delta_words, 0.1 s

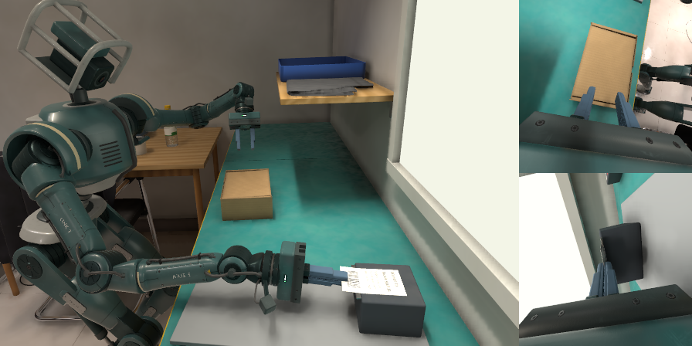R 141 451 580, 98 8 -16, -8 100 -1, 0. L -63 372 1216, 1 82 -58, -100 0 -2, 37. Base. Camera 539, -1 36 93, 100 4 0

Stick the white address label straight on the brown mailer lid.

R up 4 tipaway 0 L right 0
